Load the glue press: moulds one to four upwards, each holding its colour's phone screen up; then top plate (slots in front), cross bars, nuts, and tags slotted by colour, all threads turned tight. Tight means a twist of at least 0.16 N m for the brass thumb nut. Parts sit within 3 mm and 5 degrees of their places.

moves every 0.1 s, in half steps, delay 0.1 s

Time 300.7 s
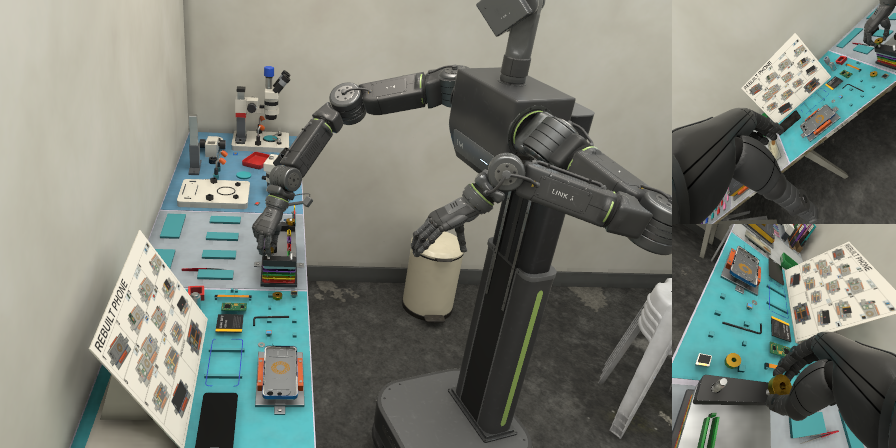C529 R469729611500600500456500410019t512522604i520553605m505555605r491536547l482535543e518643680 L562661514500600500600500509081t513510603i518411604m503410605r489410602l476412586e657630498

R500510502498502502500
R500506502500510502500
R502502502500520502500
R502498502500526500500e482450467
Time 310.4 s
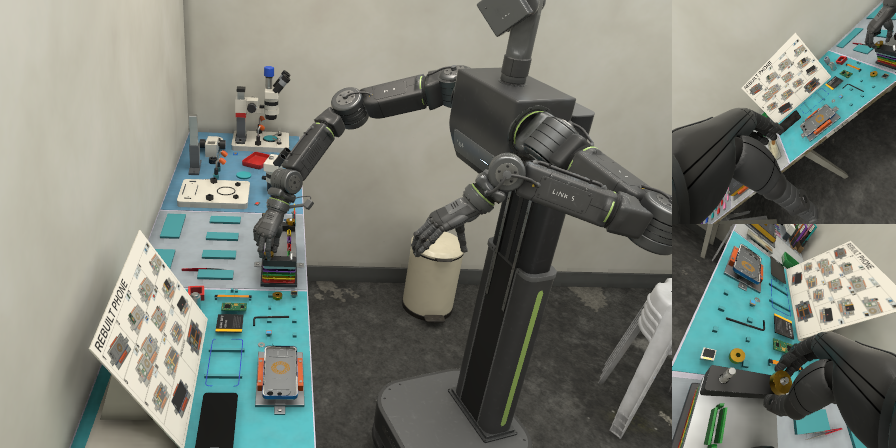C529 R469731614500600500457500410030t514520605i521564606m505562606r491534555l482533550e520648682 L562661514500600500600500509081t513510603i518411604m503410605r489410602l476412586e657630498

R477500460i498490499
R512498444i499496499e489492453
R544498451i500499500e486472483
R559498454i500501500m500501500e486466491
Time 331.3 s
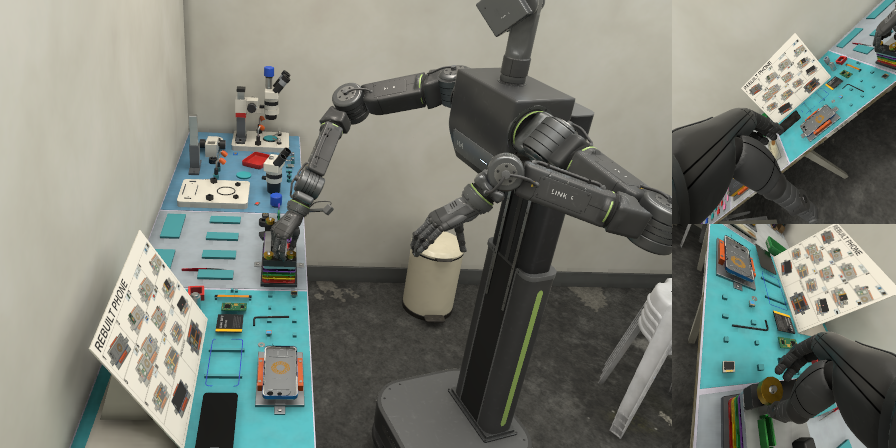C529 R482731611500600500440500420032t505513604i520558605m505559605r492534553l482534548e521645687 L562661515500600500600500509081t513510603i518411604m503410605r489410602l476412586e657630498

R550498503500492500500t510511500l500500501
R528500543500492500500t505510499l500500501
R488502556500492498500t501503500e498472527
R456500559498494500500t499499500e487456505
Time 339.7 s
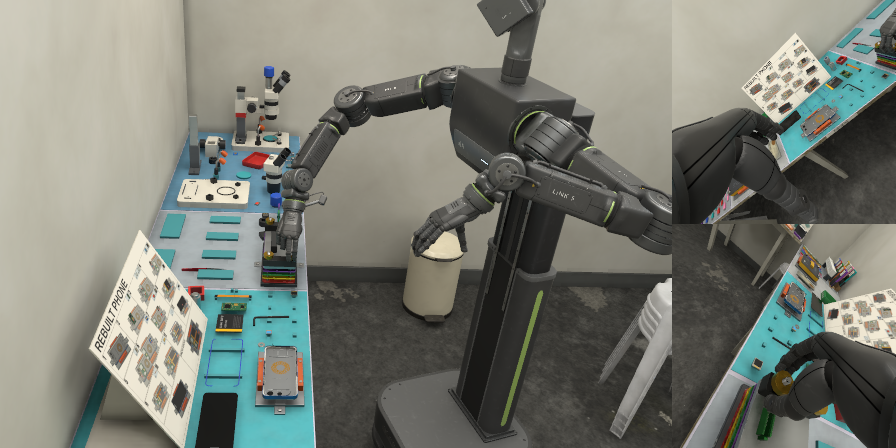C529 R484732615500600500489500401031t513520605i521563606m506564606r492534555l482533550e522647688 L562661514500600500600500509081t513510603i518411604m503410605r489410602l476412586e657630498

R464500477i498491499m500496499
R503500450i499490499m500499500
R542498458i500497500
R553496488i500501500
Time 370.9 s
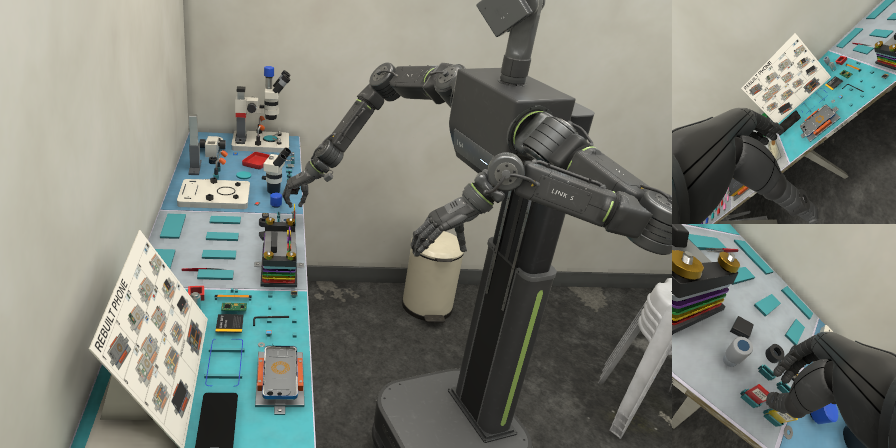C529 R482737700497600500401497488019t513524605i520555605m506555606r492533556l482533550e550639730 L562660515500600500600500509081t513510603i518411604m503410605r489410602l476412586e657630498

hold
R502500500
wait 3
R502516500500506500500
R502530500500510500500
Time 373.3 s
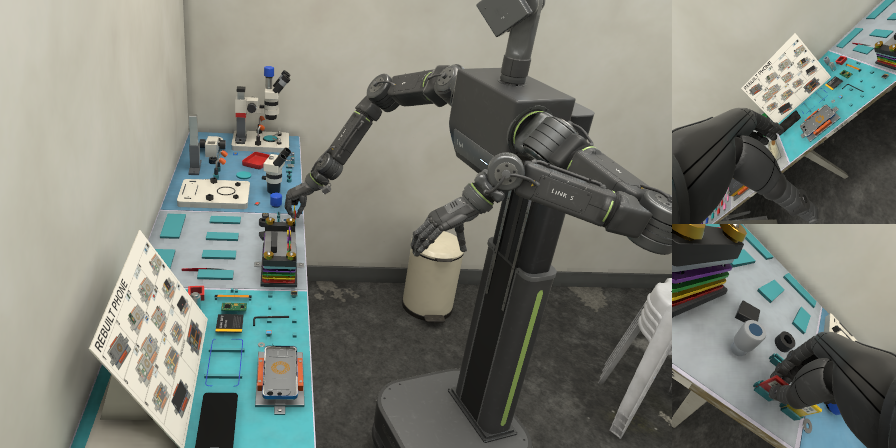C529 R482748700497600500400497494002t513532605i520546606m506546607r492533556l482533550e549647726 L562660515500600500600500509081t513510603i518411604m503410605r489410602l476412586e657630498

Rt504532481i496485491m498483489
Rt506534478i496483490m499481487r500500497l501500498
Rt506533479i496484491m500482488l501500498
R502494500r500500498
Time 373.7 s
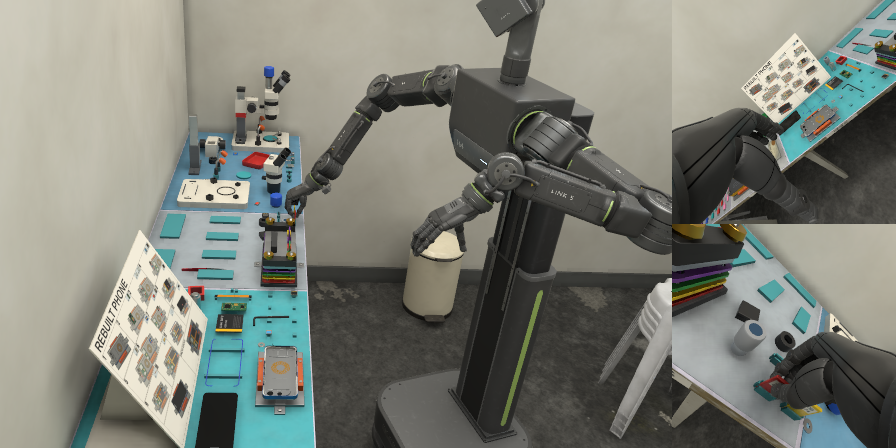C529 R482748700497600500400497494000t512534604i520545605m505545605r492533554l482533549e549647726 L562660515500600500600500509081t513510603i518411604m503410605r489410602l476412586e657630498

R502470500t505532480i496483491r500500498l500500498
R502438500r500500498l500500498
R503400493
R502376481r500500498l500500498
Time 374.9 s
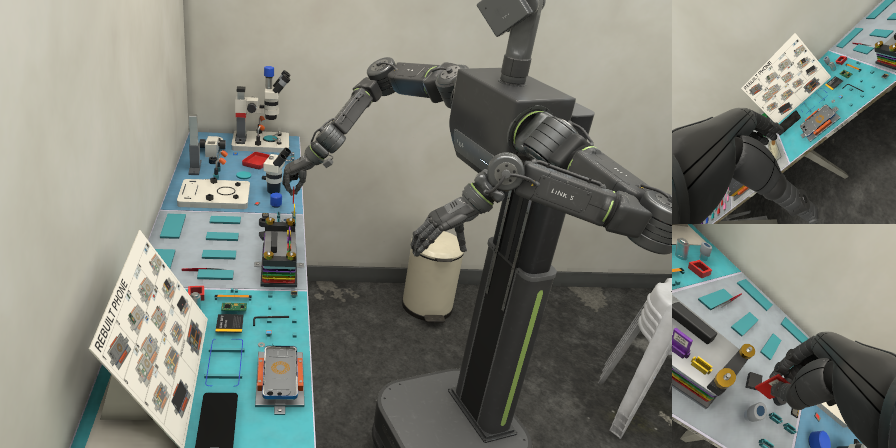C529 R481713673497600500400497494000t513534604i521544605m505545605r491534548l482534544e545636727 L562660515500600500600500509081t513510603i518411604m503410605r489410602l476412586e657629498

R499498351
R500504356e436548400
R500528381m499482488r500501499l500501500
R501554416
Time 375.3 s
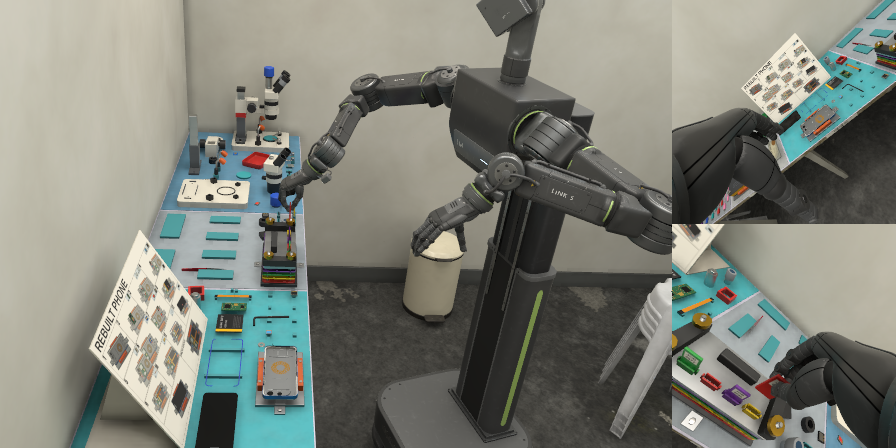C529 R481713647497600500400497494000t513534604i521544605m505545605r492535548l482535543e533645712 L562661515500600500600500509081t513510603i518411604m503410605r489410602l476412586e657630498

R502562454
R502552483
R502528500
R503512503
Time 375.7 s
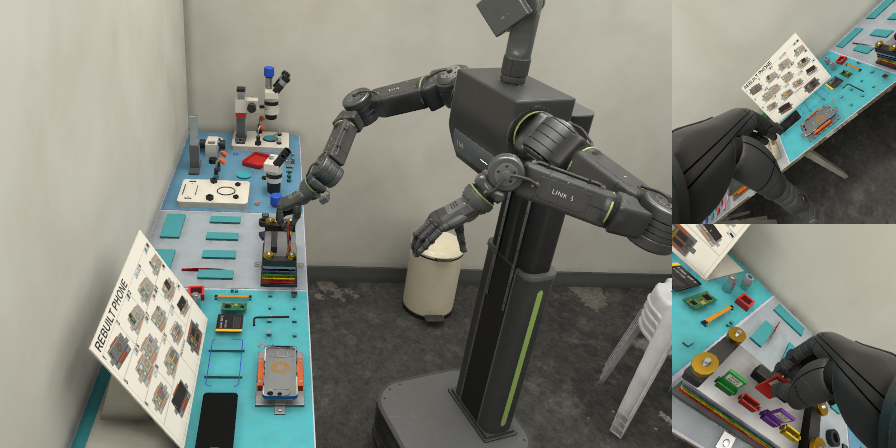C529 R480722632497600501400497494000t513534604i521544605m505545605r492536547l482535543e529653701 L562661514500600500600500509081t513510603i518411604m503410605r489410602l476412586e657630498

hold
hold
hold
R502500502
R508500500502502502500
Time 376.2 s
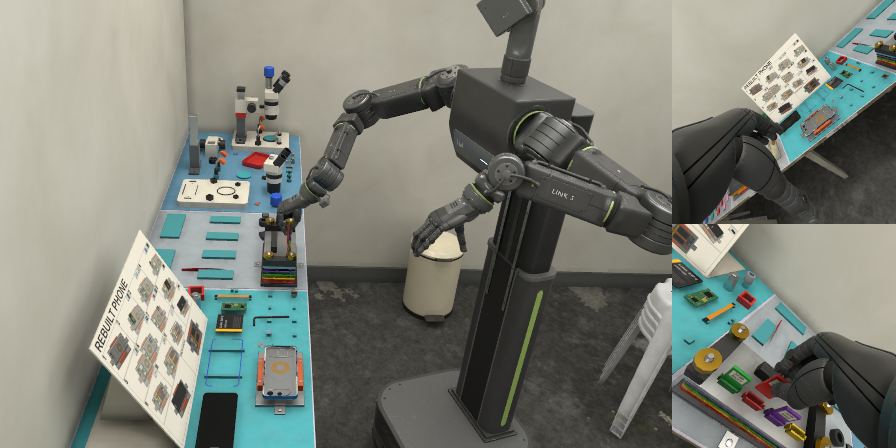C529 R480724632496600500400496494000t513534604i521544605m505545605r492536547l482535543e530653701 L562661514500600500600500509081t513510603i518411604m503410605r489410602l476412586e657630498

R511502502505502503500i494482491
R513504501505502503500
R509508502505502503500
R504510501
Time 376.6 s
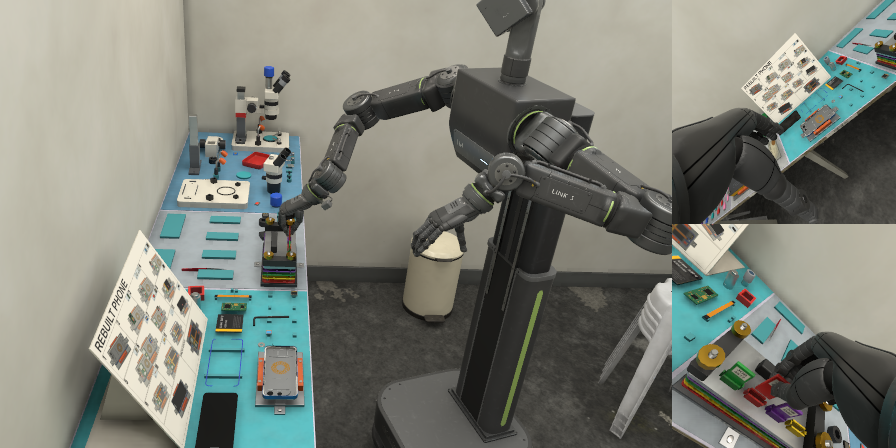C529 R482724632495600502400495494000t513534604i521544605m505545605r492536547l482535543e530654700 L562661515500600500600500509081t513510603i518411604m503410605r489410602l476412586e657630498

R502512502
R500512502
R502512502
R502512502
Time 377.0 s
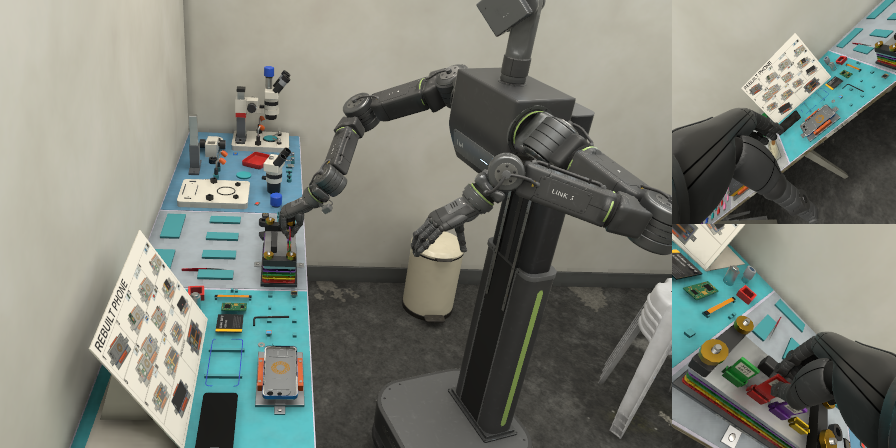C529 R482727632495600504400495495000t513534604i520544605m505545605r492536547l482535543e530655699 L562661514500600500600500509081t513510603i518411604m503410605r489410602l476412586e657630498

R502512502
R500512502
R502512502
R502512502
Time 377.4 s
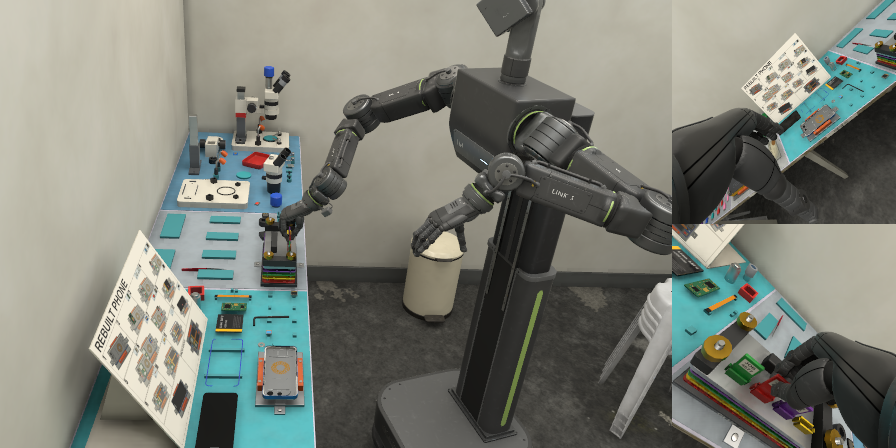C529 R482729632495600504400495495000t513534604i520544605m505545605r492536547l482535543e530657698 L562661515500600500600500509081t513510603i518411604m503410605r489410602l476412586e657630498

R502508502
R500504502
hold
hold
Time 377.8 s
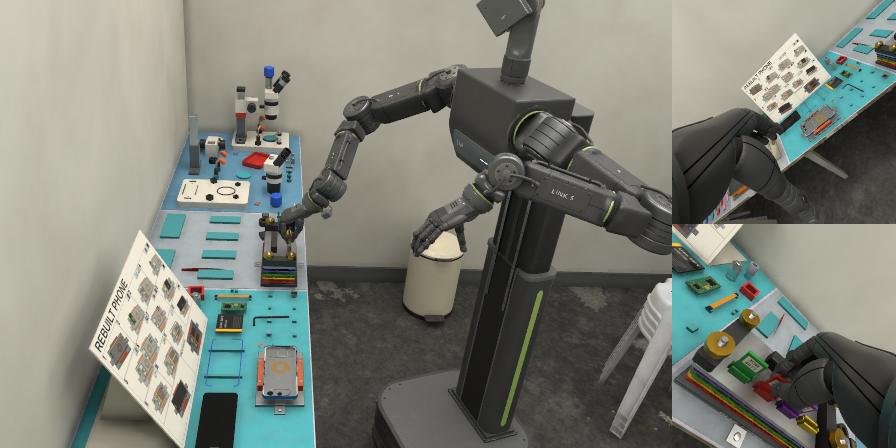C529 R482731632495600504400495495000t513534604i520544605m505545605r492536547l482535543e530657698 L562661514500600500600500509081t513510603i518411604m503410605r489410602l476412586e657630498

Rt506532480i495481489
hold
hold
hold
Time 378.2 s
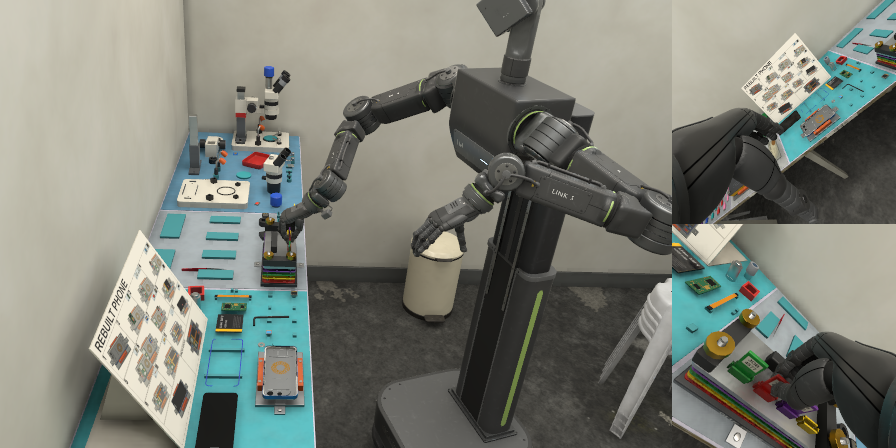C529 R482731632495600504400495495000t513534604i519544605m505544605r492536547l482535543e530658698 L562661514500600500600500509081t513510603i518411604m503410605r489410602l476412586e657630498

Ri496482490m498483489
R503498503
hold
hold
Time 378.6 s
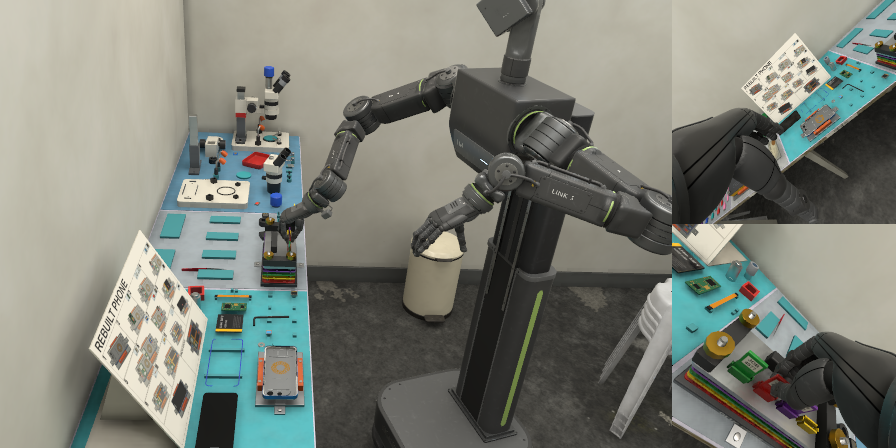C529 R482731632495600504400495495000t513534604i520544605m506545605r492536547l482535543e530657698 L562661515500600500600500509081t513510603i518411604m503410605r489410602l476412586e657630498

hold
Rt502518492i497490495m499491495
Rt499500500i499500500m500499500
Rt500499500i500501500m500501500
Rt500499500i500501500m499501500
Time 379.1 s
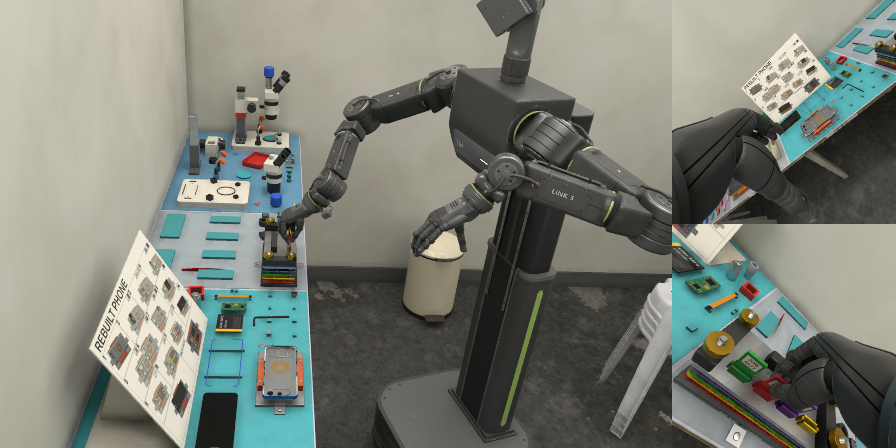C529 R482731632495600504400495495001t513532604i520545605m507545606r492536547l482535543e531657698 L562661515500600500600500509081t513510603i518411604m503410605r489410602l476412586e657630498

Rt500499499i500502499m500502499
Rt500498500i500503500m500503500
Rt500492500i500508500m499509500r500500502l500498502
Rt500493501m499507500r500499503l500499502
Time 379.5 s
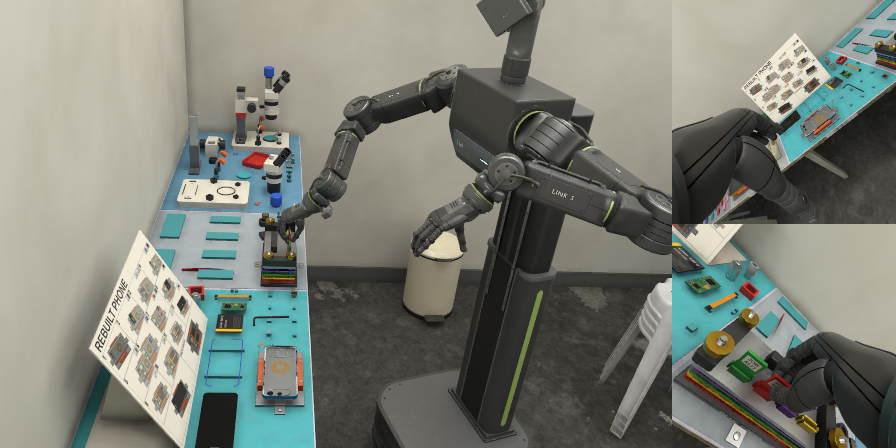C529 R482731632495600504400495495006t513530604i520548605m507548605r492536547l482535543e531657698 L562661514500600500600500509081t513510603i518411604m503410605r489410602l476412586e657630498

Rr500499506l500498504
Rr500499505l500500503
Rl500500502
Rr500500502l500500501
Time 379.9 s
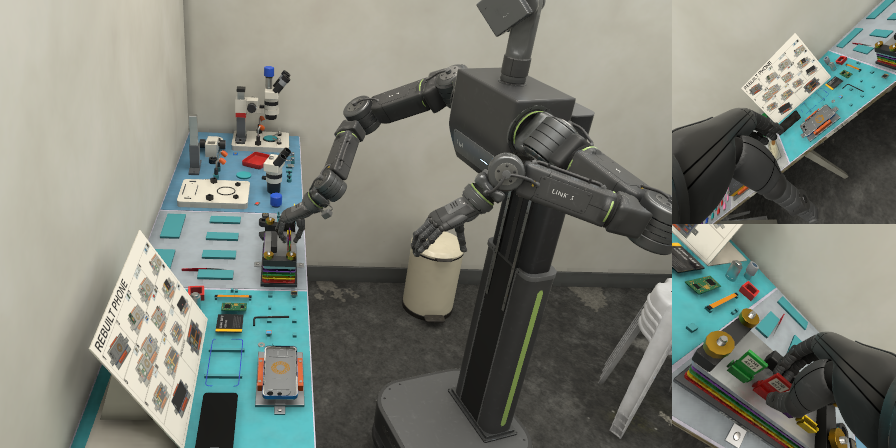C529 R482731632495600504400495495018t513524605i520554605m506555605r492534553l481534547e531657698 L562661515500600500600500509081t513510603i518411604m503410605r489410602l476412586e657630498

R500486502r500500502l501499503e494488501
R500462502
R501446524
R502446563498498500500
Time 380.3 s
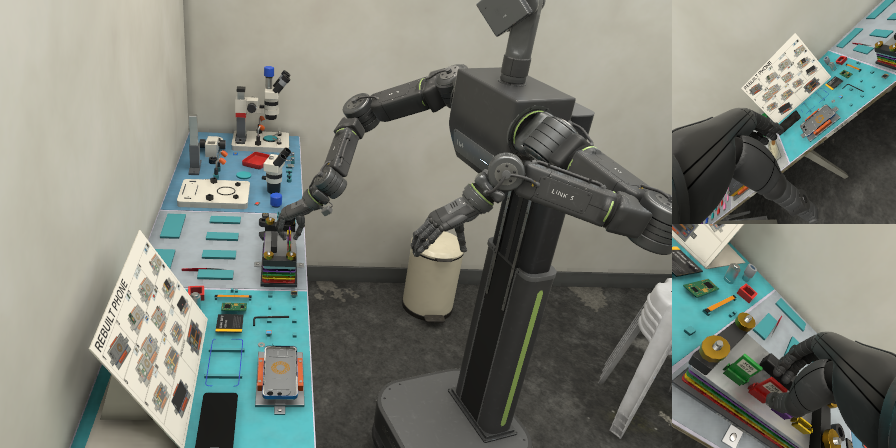C529 R482727632494600504400495495019t513523605i520554605m506555605r492534555l482533550e530656699 L562661514500600500600500509081t513510603i518411604m503410605r489410602l476412586e657629498

R499462605498496498500
R499480630
R499492640
R499498642498498498500e553446582
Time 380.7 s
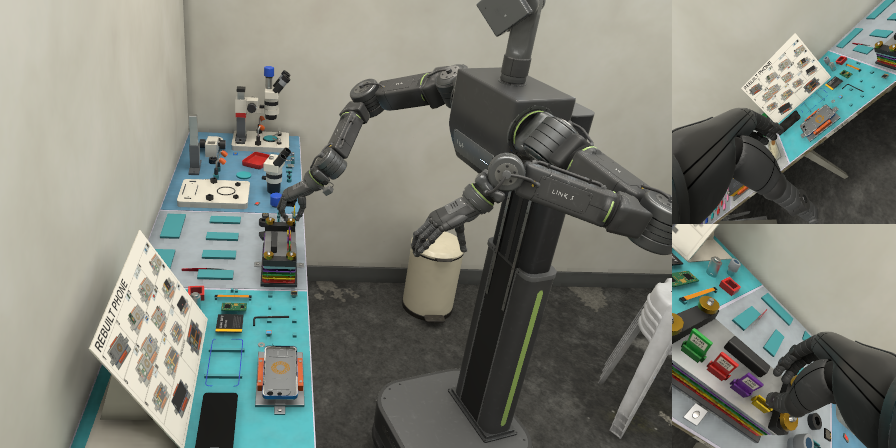C529 R482721650495600502400495493019t513523605i520554605m506555605r492534555l482533550e535648712 L562661515500600500600500509081t513510603i518411604m503410605r489410602l476412586e657630498

R499500642498496498500e554444574
R499500640
R499498640500496498500
R499498642
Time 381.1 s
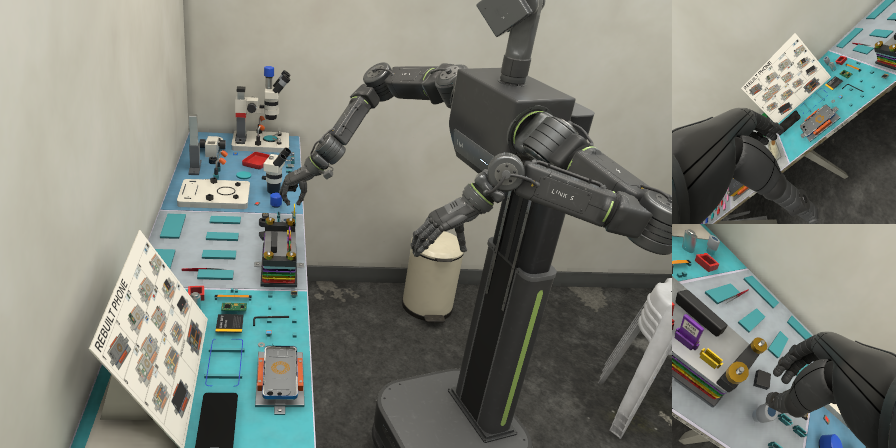C529 R481721675496600501400496491019t513523605i520554605m506555605r492534555l482533550e545639726 L562661515500600500600500509081t513510603i518411604m503410605r489410602l476412586e657630498

R499502642498496498500
R499508640
R498530626498498500500
R499562605500498500500
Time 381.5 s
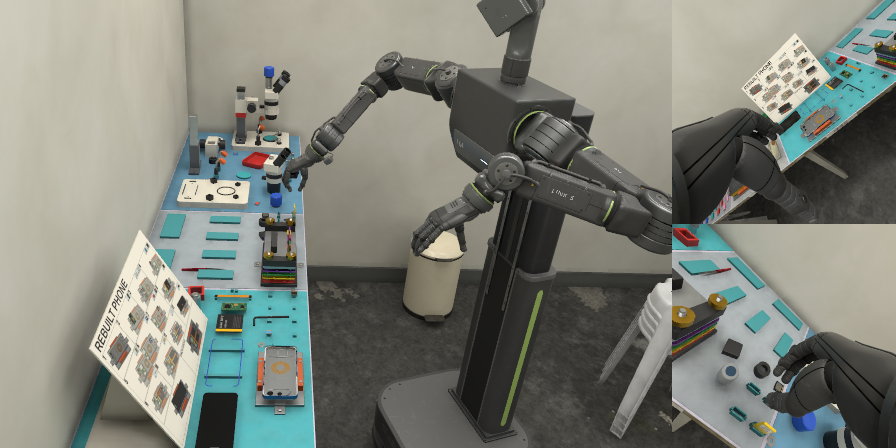C529 R481722700497600500401497489019t513523605i520554605m506555605r492534555l482533550e554631734 L562660515500600500600500509081t513510603i518411604m503410605r489410602l476412586e657630498

R499580570
R500580537
R501558514
R503530503
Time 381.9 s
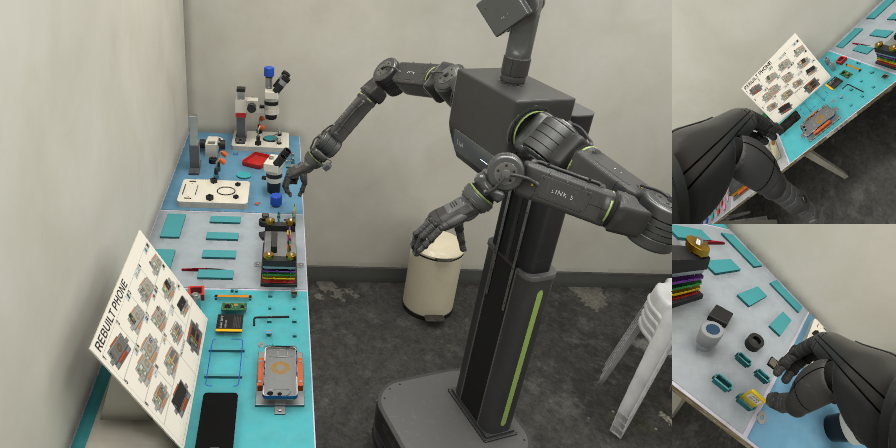C529 R481735712497600499401497488019t513523605i520554605m506555605r492534555l482533550e553636732 L562660515500600500600500509081t513510603i518411604m503410605r489410602l476412586e657630498

hold
hold
hold
hold
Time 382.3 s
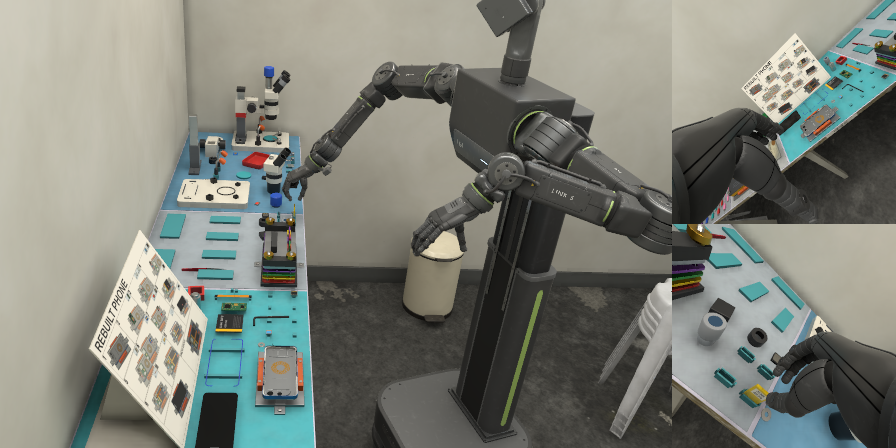C529 R481738712497600500401497488019t513523605i520554605m506555605r492534555l482533550e552639731 L562660515500600500600500509081t513510603i518411604m503410605r489410602l476412586e657630498

hold
hold
R502498498
hold
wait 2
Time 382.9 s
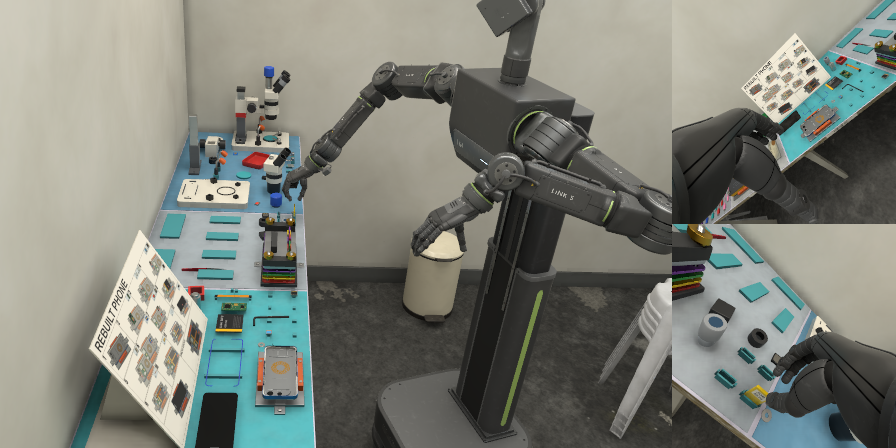C529 R481738712497600500401497488019t513523605i520554605m506555605r492534555l482533550e552639731 L562660515500600500600500509081t513510603i518411604m503410605r489410602l476412586e657630498

R504516499498506500500
R506532501498510500500
R506540501500510500500
R504538499500508500500
R502532500
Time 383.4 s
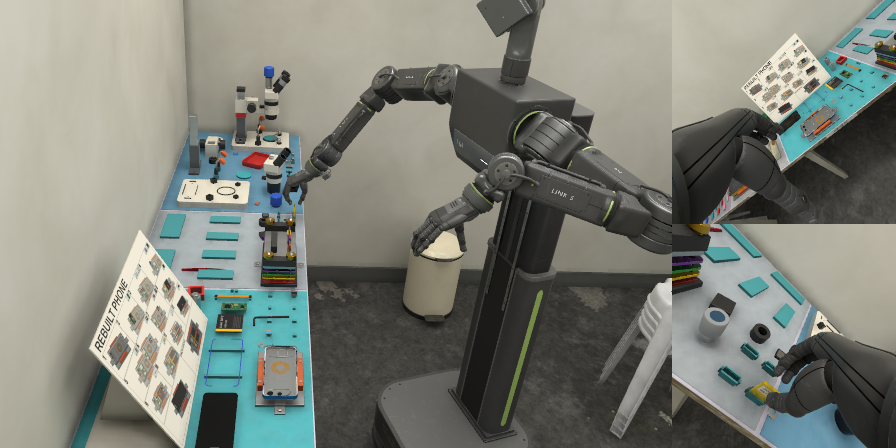C529 R482742712497600499400497493019t513523605i520554605m506555605r492534555l482533550e552643730 L562660515500600500600500509081t513510603i518411604m503410605r489410602l476412586e657630498

R502528500
R502518500
hold
hold
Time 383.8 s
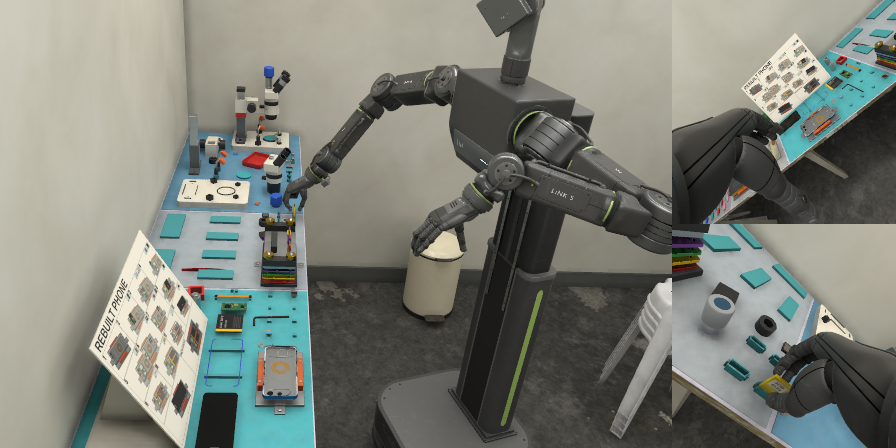C529 R481747712497600499400497495019t513523605i520554605m506555605r492534555l482533550e552647728 L562660515500600500600500509081t513510603i518411604m503410605r489410602l476412586e657630498

hold
Rt500504500i500499501m500497500
Rt500507500i500496501m500495500
Rm500495500
Rt500506500i500493500m500495500
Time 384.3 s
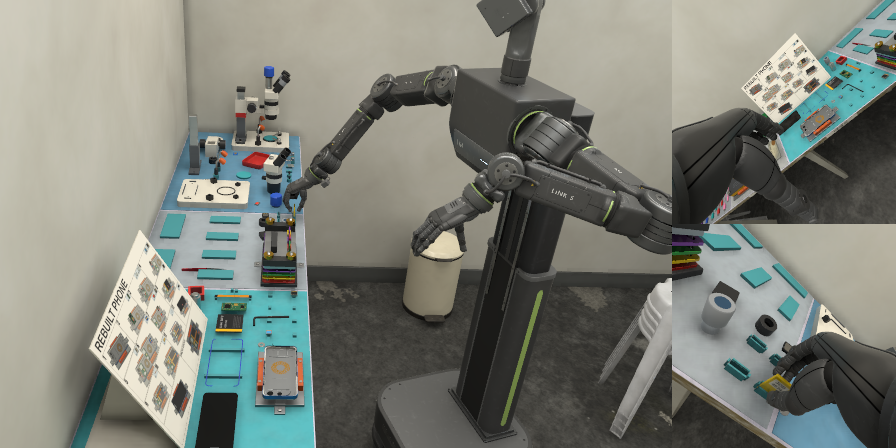C529 R481748712497600499400497495014t513527605i520553606m506552605r492534555l482533550e552647728 L562660515500600500600500509081t513510603i518411604m503410605r489410602l476412586e657630498

Rt500506500i500493500m500495500
Rt500506500i500493500m500495500
Rt500505499i499494499m500494500
Rt501510496i498494497m499496498
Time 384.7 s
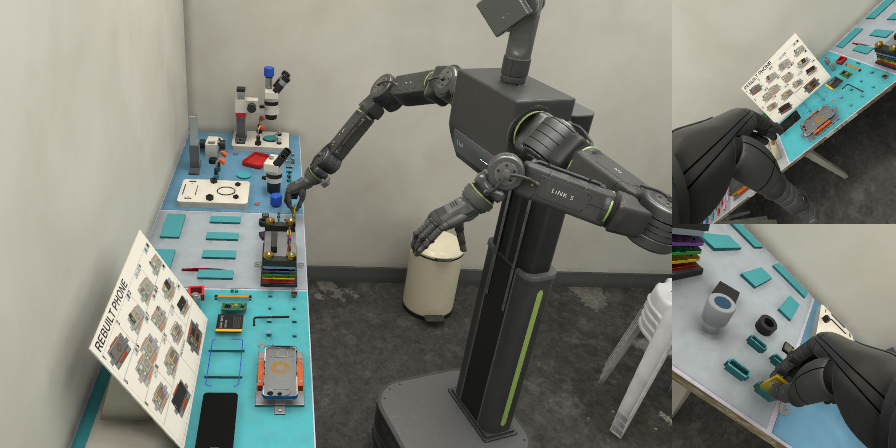C529 R481748712497600499400497495002t513532605i521546607m506547606r492534555l482533550e552647728 L562660515500600500600500509081t513510603i518411604m503410605r489410602l476412586e657630498

R502494502t503524489i497488495m499491494r500500498l500500498
R502470502t505536478i495483491m498485489
R502438500t506537477i495482490m498483489r500500497l501500498
R500398492i494481490l501500498
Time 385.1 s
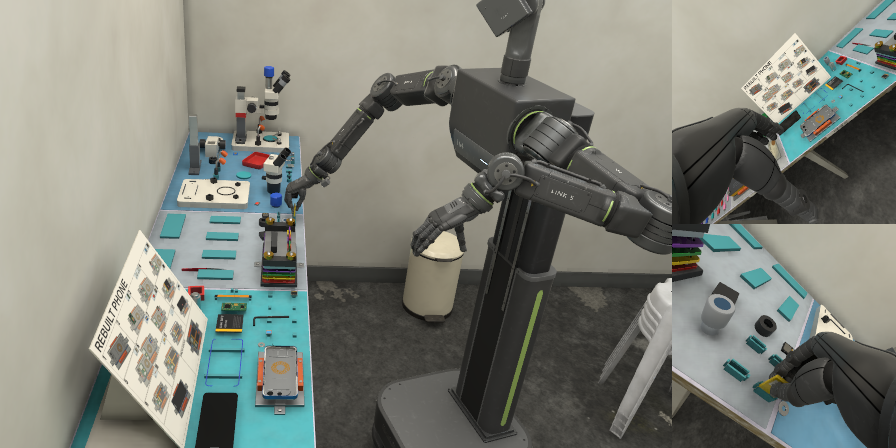C529 R481746712497600499400497495000t513534605i521545606m506545605r492534554l482533549e552646729 L562661515500600500600500509081t513510603i518411604m503410605r489410602l476412586e657630498

R503374479r500500498
R503372448i495481490r500500498l500500498
R502386418r500500498l500500498
R499416387500498500500
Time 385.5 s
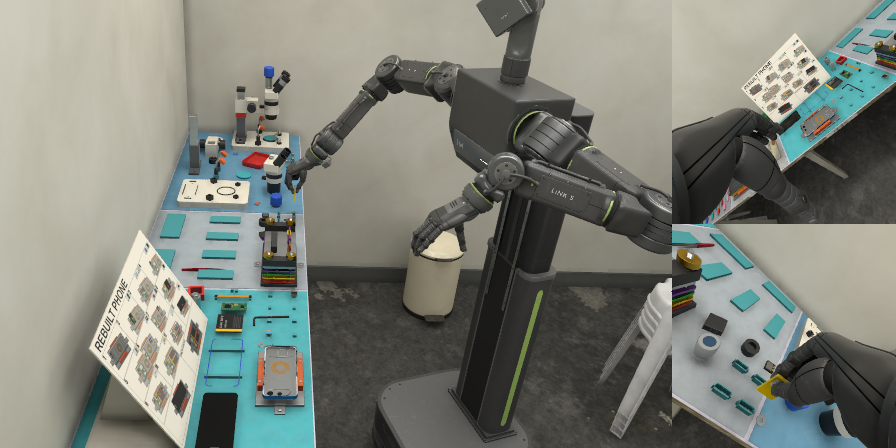C529 R481727708496600500400496495000t512535604i520545606m506545605r492534551l483533546e555633734 L562660515500600500600500509081t513510603i518411604m503410605r489410602l476412586e657630498

R499446367r500500498l500500498
R498474353e451528466
R497488349
R496494347498498500500r499501498l500501499
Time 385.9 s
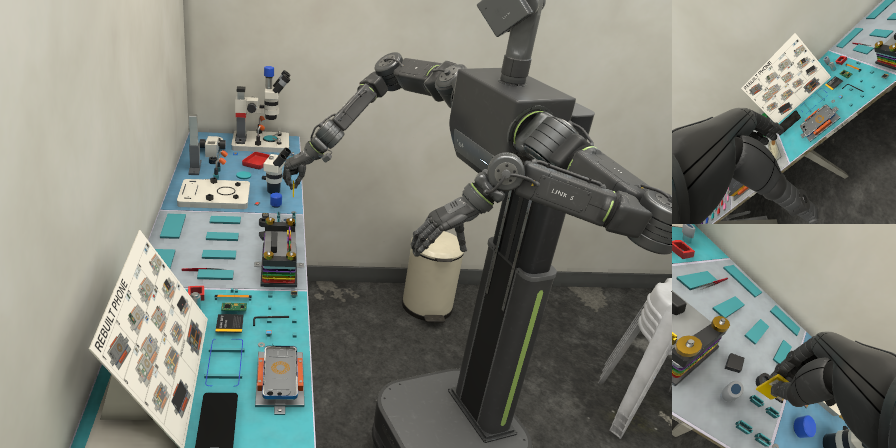C529 R481716690496600500400496494000t512535604i520545606m506546605r492534549l482533544e552633732 L562660515500600500600500509081t513510603i518411604m503410605r489410602l476412586e657629498

R498500353
R498518371
R499536398
R500546438
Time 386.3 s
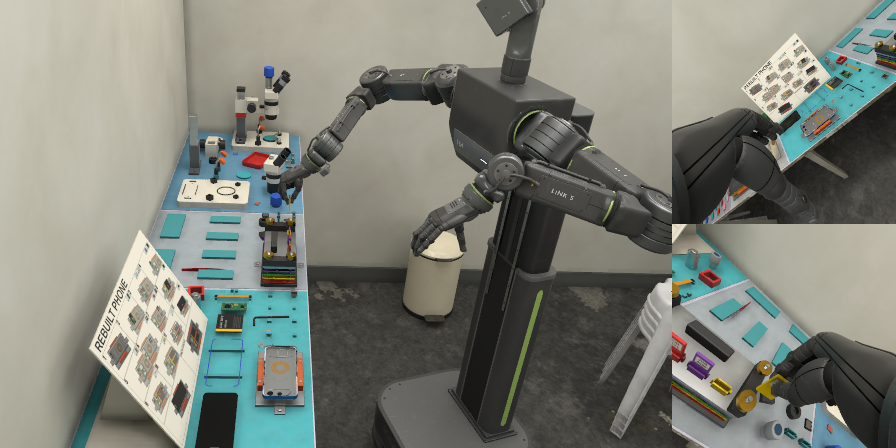C529 R479716660496600499400496493000t512535604i520545606m506546605r491535548l482534543e540642721 L562661515500600500600500509081t513510603i518411604m503410605r489410602l476412586e657629498

R502542473
R503528495
R502512502
hold
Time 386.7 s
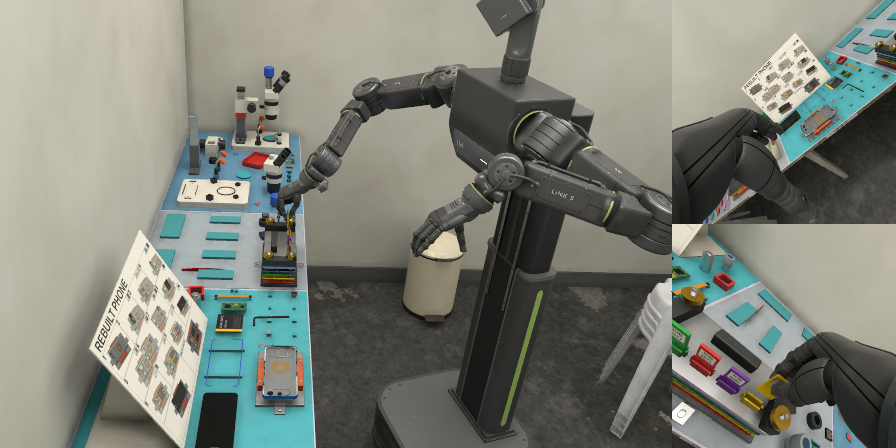C529 R479723652496600499400496494000t512535604i520545606m506546605r491535547l482534543e537648715 L562661515500600500600500509081t513510603i518411604m503410605r489410602l476412586e657629498

hold
hold
R504500501
R508502500500504502500
R511504502499506504500
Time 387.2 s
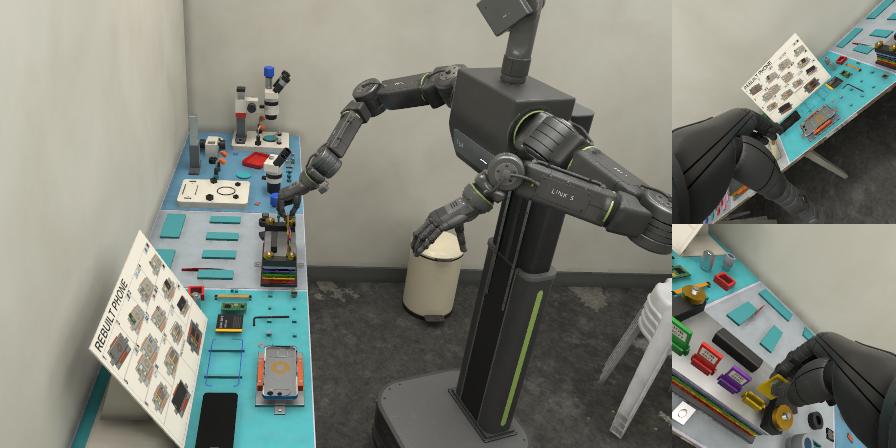C529 R479724652496600499400496494000t512535604i520545606m506546605r491535547l482534543e537648715 L562661515500600500600500509081t513510603i518411604m503410605r489410602l476412586e657629498

R512506499499506506500
R510508500
R506510501
R502512502e495500495
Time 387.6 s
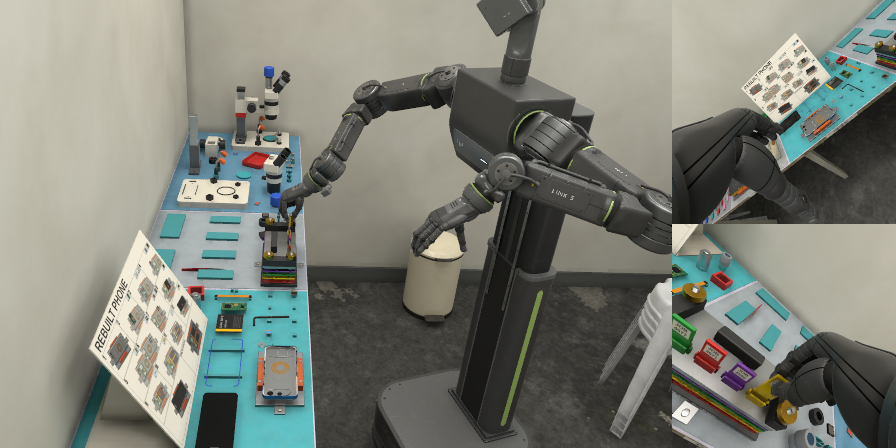C529 R481725652493600499400493496000t512535604i520545606m506546605r491535547l482534543e538650715 L562660515500600500600500509081t513510603i518411604m503410605r489410602l476412586e657629498

R500512502
R500512502
R502510502
R502512500
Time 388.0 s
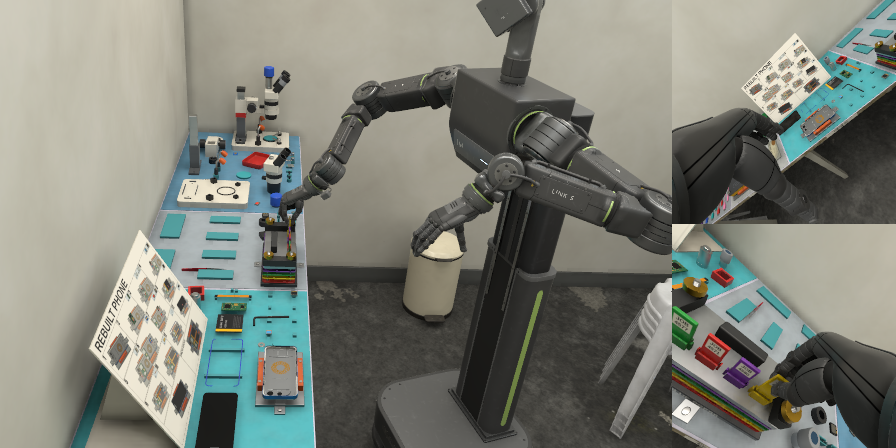C529 R481727652493600499400493497000t512535604i520545606m506546605r491535547l482534543e537650714 L562661515500600500600500509081t513510603i518411604m503410605r489410602l476412586e657630498

R502512500
R502512500
R502512502
R502510502
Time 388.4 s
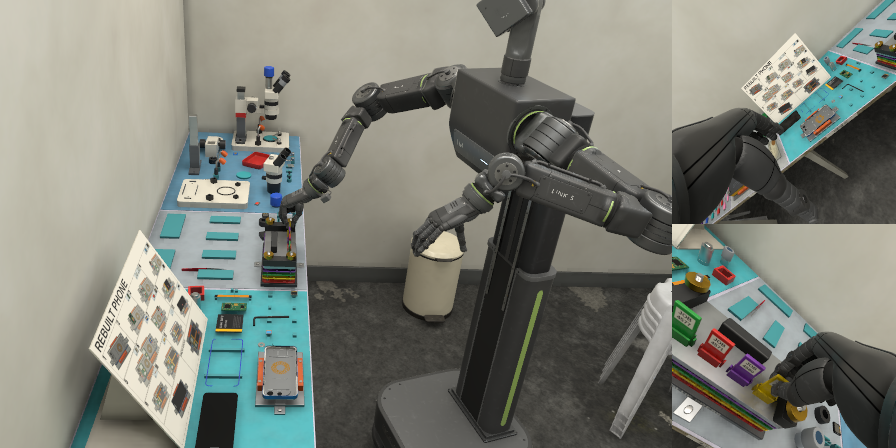C529 R481730652493600499400493497000t512535604i520545606m506546605r491535547l482534543e537651713 L562661515500600500600500509081t513510603i518411604m503410605r489410602l476412586e657630498

hold
hold
Rt507535478m498482489r500501499l500501500
hold
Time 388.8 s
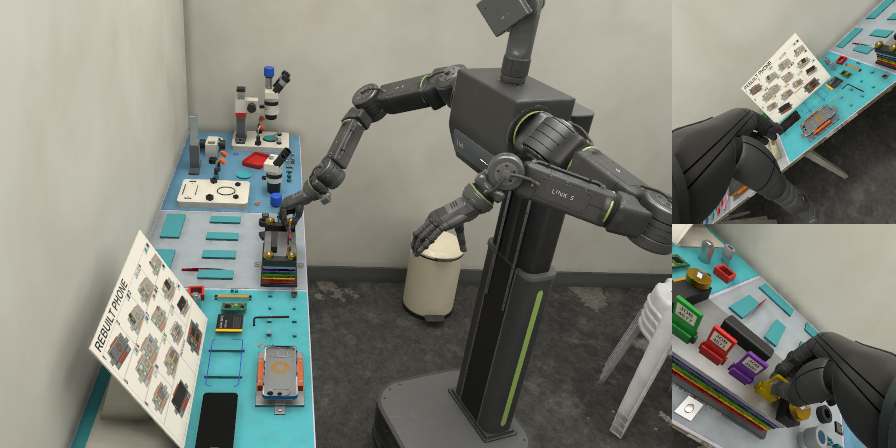C529 R481731652493600499400493497000t512535604i520545606m506546605r491535547l482534543e537652713 L562661515500600500600500509081t513510603i518411604m503410605r489410602l476412586e657630498

hold
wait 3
R501498504
hold
hold
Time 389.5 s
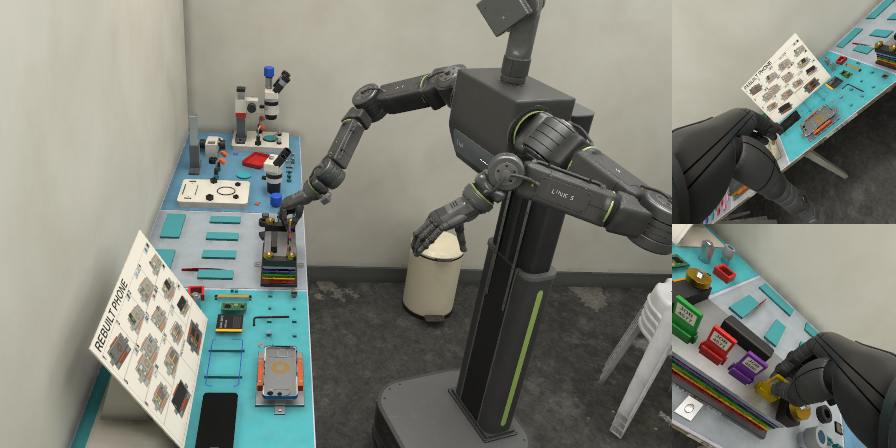C529 R481731652493600499400493497000t513535604i520545606m505545605r491536547l482535543e537652713 L562661515500600500600500509081t513510603i518411604m503410605r489410602l476412586e657630498

hold
Rt505528485i496485493m499486492
Rt501510496i499495498m500495497
Rt500499500i501500500m501500500
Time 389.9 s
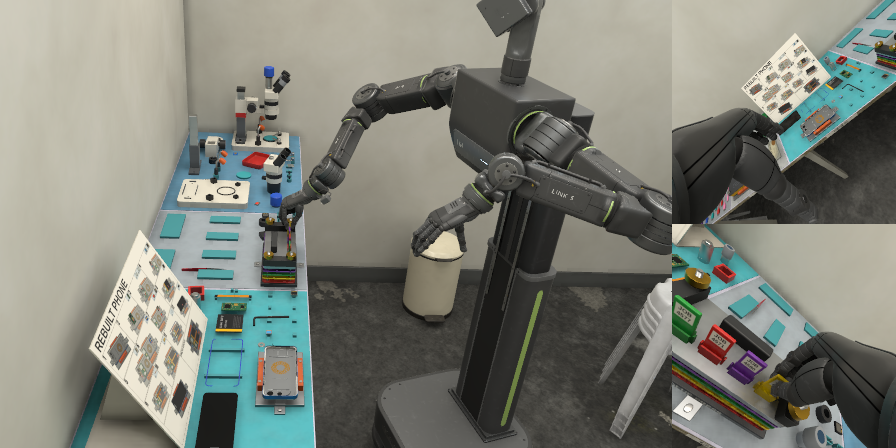C529 R481731652493600499400493497000t513535604i520545606m505545605r491536547l482535543e537652713 L562661515500600500600500509081t513510603i518411604m503410605r489410602l476412586e657630498

R502500502t500499500i501501500m501501500
Rt500499500i500502500m500502500
Rt500499500i500502500m500502500
Rt500495500i500506500m500506500r500499501l500500501
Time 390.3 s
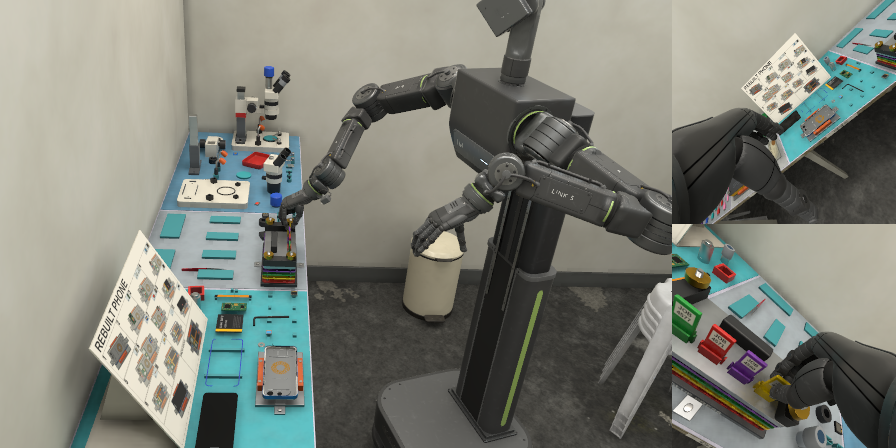C529 R481731652493600499400493497003t512532605i520547606m506547605r491536547l482535543e537652713 L562661515500600500600500509081t513510603i518411604m503410605r489410602l476412586e657630498

Rt500489500i500510500m500510500r500498503l501498502
Rt500485500i500514500m500515500r500499505l501498505
Rt500483500i500516500m500517500l500499503
Rt500482500i500517500m500517500r500500502l500500502
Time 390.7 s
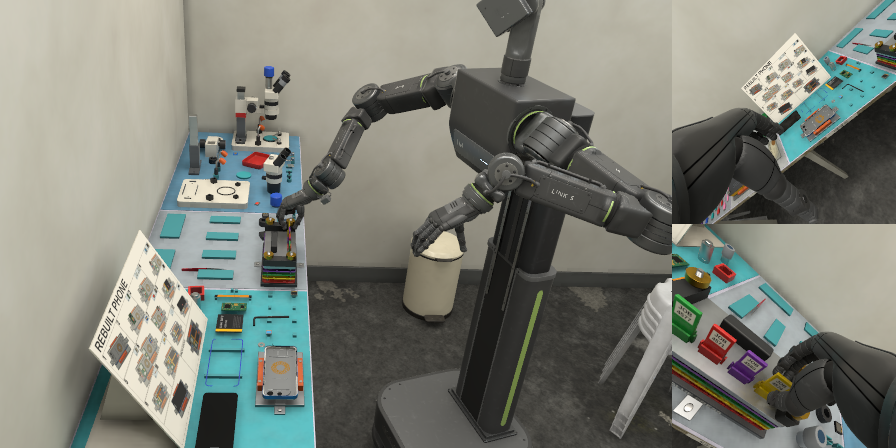C529 R481731652493600499400493497022t512522605i520557606m506558605r491534550l482533545e537652713 L562661515500600500600500509081t513510603i518411604m503410605r489410602l476412586e657630498

Rt500482500i499517500m500517500r500500502l500500501
Rt500482499i499517499m500517499
Rt501483498i500515498m500515499r500500502l500500501
Rr500500502l501500501
